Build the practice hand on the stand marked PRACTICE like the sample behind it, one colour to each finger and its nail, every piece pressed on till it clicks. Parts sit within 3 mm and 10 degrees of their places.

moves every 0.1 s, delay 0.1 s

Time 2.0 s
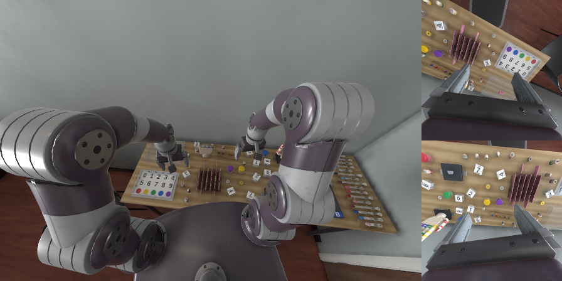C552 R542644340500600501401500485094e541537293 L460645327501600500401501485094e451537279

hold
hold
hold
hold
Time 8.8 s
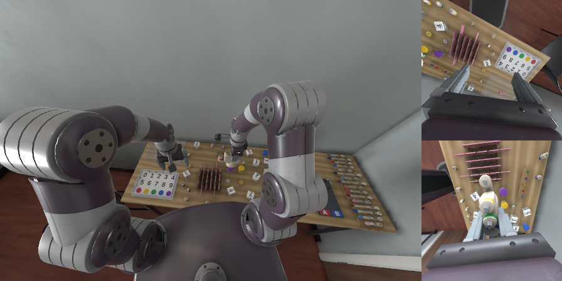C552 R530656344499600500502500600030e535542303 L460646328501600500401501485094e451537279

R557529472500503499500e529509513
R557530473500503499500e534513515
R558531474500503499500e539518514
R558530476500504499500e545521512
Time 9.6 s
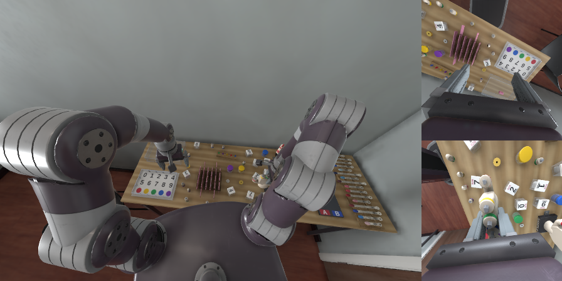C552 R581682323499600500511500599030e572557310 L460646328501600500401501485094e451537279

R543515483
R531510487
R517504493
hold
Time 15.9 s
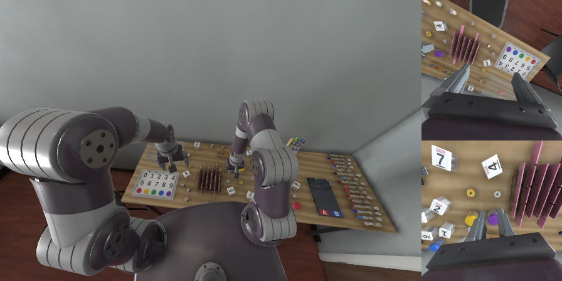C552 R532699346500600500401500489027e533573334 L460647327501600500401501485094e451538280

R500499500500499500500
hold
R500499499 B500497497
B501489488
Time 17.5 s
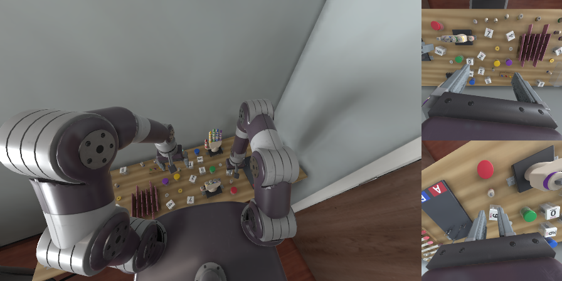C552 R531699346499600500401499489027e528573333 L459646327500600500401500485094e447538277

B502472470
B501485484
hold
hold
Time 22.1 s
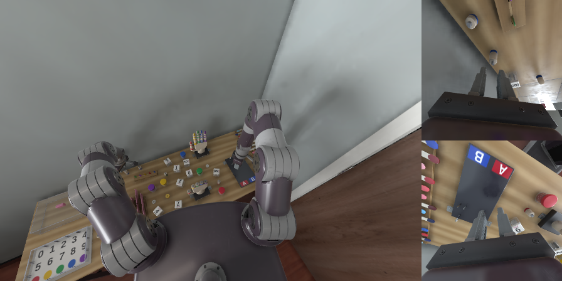C552 R541699357500600500451500413027e541576336 L357713355464593510471500404026e404606313

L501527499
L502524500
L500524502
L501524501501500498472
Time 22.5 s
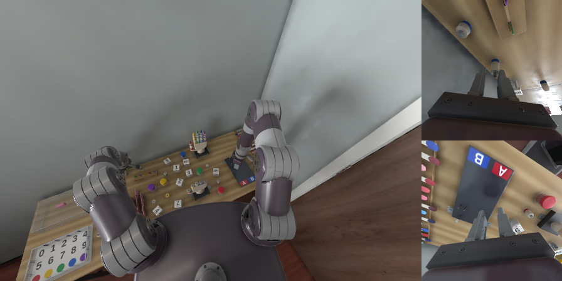C552 R540699358500600501451500413027e539576339 L355717357462592511470499405028e403611316

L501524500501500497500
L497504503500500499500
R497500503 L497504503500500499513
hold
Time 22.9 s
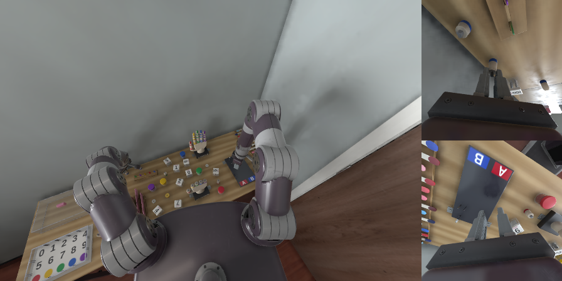C552 R540699358500600501451500413027e540576339 L355717356462592510470498405017e403611316

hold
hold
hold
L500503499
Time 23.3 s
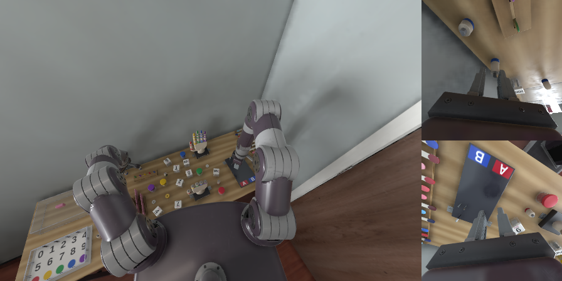C552 R541699357500600500451500413027e541576337 L356717356462592509470497405028e404611314

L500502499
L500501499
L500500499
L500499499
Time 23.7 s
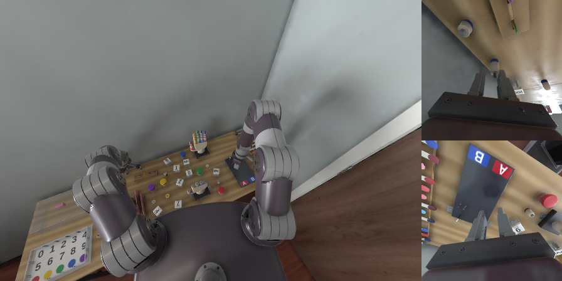C552 R541699357500600500451500413027e541576337 L356717355462592510470498405028e405610313

L500498499500500500506
L500495498
L501491499
L500487498501500500500
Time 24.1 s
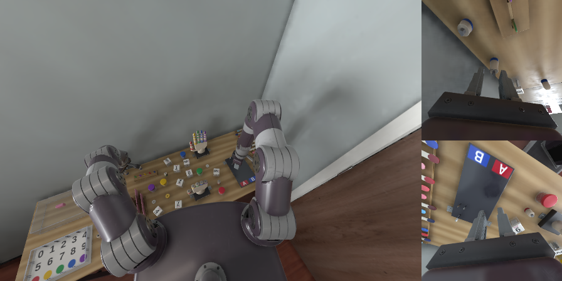C552 R541699357500600500451500413027e542576336 L356716355462592510470498405034e405608313

L500485497501500499500
L499486496501500499500
L499489496501500499500
L499493497501500499500
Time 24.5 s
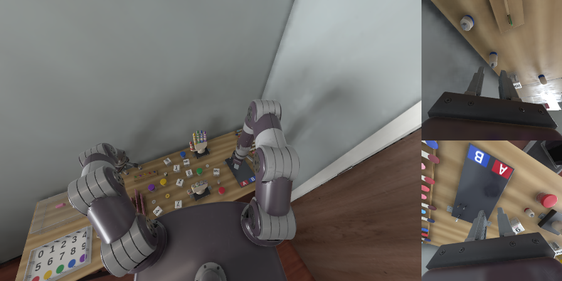C552 R541699357500600500451500413027e541576336 L356711354463592511470499405034e404603312

hold
hold
hold
hold
hold
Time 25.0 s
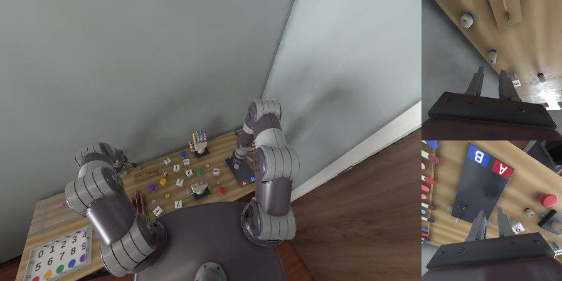C552 R541699357500600500451500413027e541576336 L356710354464593511470500405034e404602311

L501500498
hold
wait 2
L502502500500502500500
L503505500500504500500
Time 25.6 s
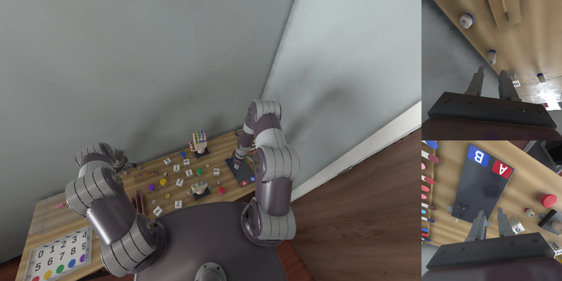C552 R541699357500600500451500413027e541576336 L356710354464593512469500405034e404603311

L503508500500504500500
L502510500500504500500
L501512500
L501513499
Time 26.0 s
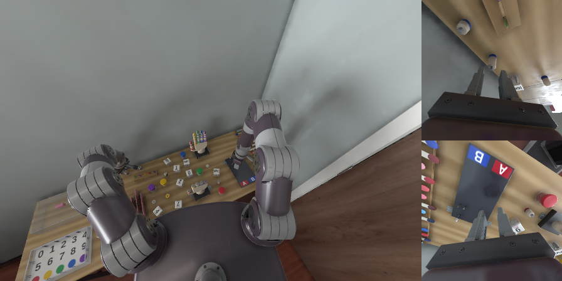C552 R541699357500600500451500413027e541576336 L356715354465593513464500407034e404606312

L501515499
L501516499
L500514500
L500511500
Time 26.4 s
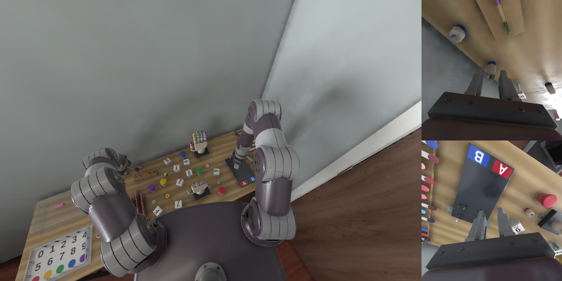C552 R541699357500600500451500413027e542576336 L356722354465593513464500407034e403613312

L501507499
L501503499
hold
hold
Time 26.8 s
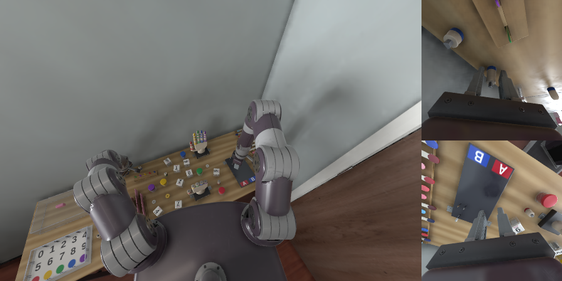C552 R541699357500600500451500413027e542576336 L356724354465593513464500407034e403615312

L501499499500500500466
hold
hold
hold
hold
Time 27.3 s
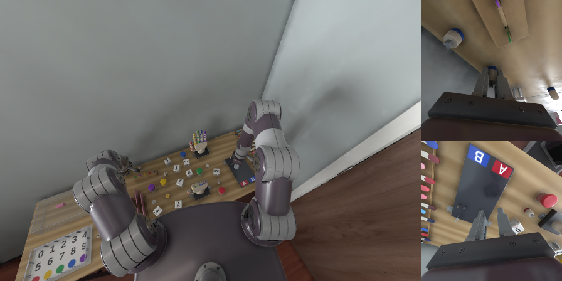C552 R541699357500600500451500413027e541576336 L357724354465593513464500407019e403615312

hold
L501488499
L501475499
L501457498
L503445496500500500500
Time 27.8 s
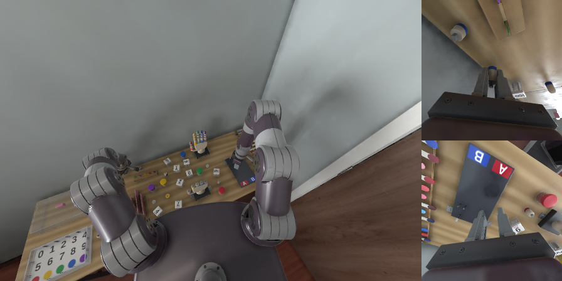C552 R541699357500600500451500413027e542576336 L357715354465593514464500407019e404606311

L504435493
L507433489
L511433483
L515435478
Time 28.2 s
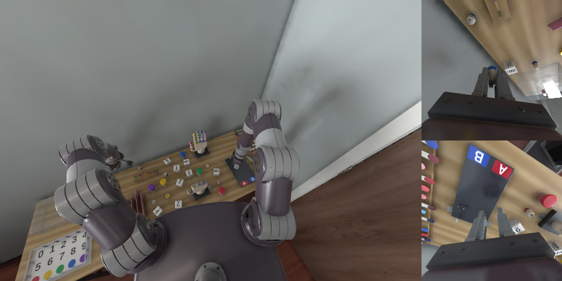C552 R541699357500600500451500413027e542576336 L359688350464592514464501407019e408582305

L521439473
L527444469
L535452465
L542459464
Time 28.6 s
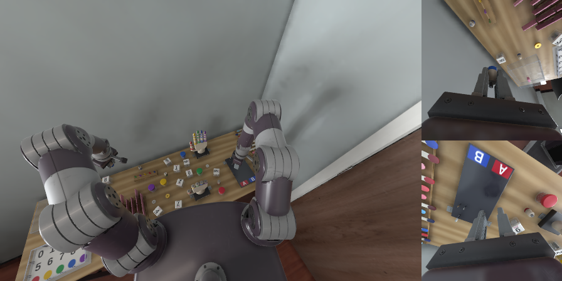C552 R541699357500600500451500413027e541576337 L369665339464592515464501407019e419560292

L550469464
Re500500499 L556478465e536471467
Re500501498 L560487468499499499500e533475473
L563493473500498499500
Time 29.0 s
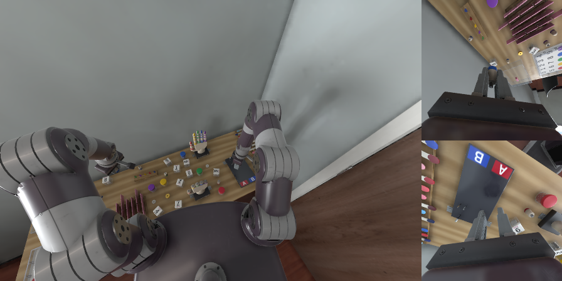C552 R541700357500600500451500413027e541577336 L391655325464592514465500406019e434548278

L565500478500497499500
L567505482500495499500
L567509486500494498500
L567511491500494498500
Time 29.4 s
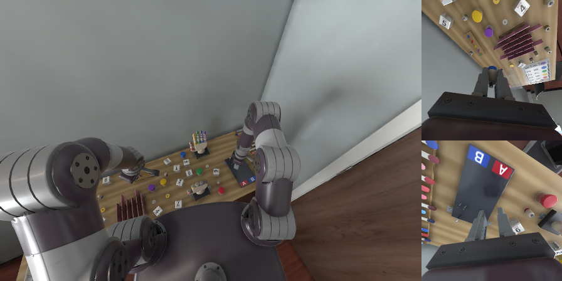C552 R541700357500600500451500413027e541577337 L414656319463592512470500405019e443546272

L567514495500493498500
L567515499500493498500
L567517502500494498500
L567519505500494498500
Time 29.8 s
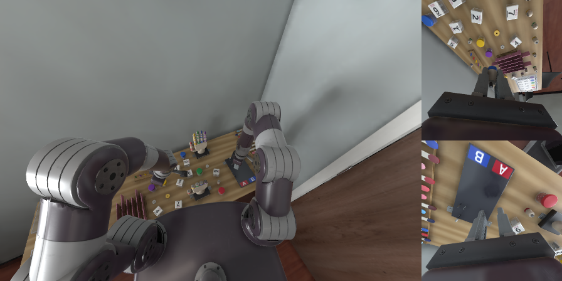C552 R541700357500600500451500413027e541577336 L445663317462592508480500402019e455550278

L567520508500495498500
L565522510500496498500
L561522513
L556522514
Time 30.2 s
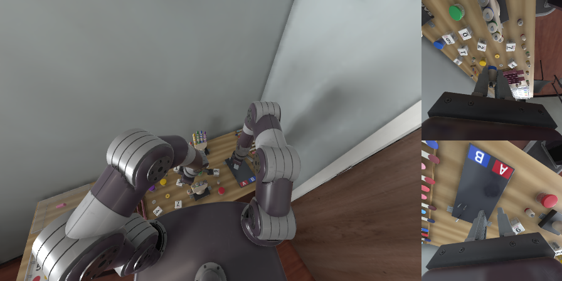C552 R541700357500600500451500413027e541577336 L471672321461592506486500401019e471559288

L544518512
L530514508
L515507504
hold
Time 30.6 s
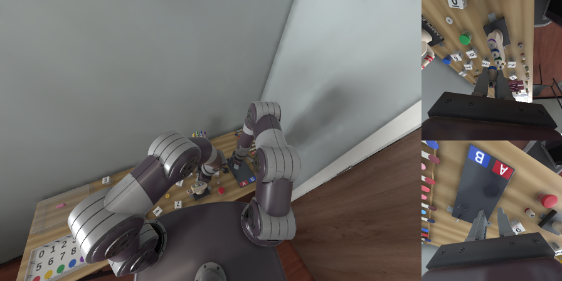C552 R540700357500600500451500413027e541577336 L484678325462592506486500401019e480566292

hold
hold
hold
hold
L499500500
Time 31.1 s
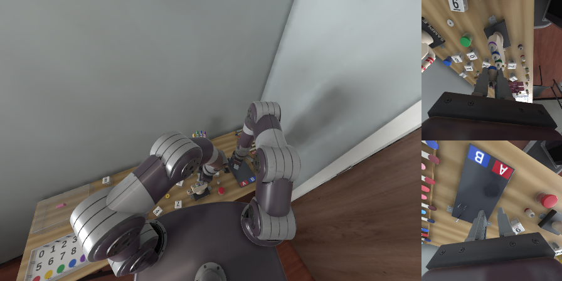C552 R541700357500600500451500413027e541577336 L485678325463593506486500401019e480566292

hold
L499499500
hold
L499499499
hold
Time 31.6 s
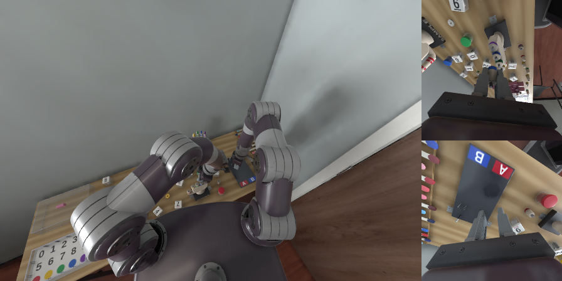C552 R541700357500600500451500413027e541577336 L485678325463593506486500401019e480566292

L499503497500499500500e498506498
L501509493500498500500e501508499
L501514492
L501515496
L499517498
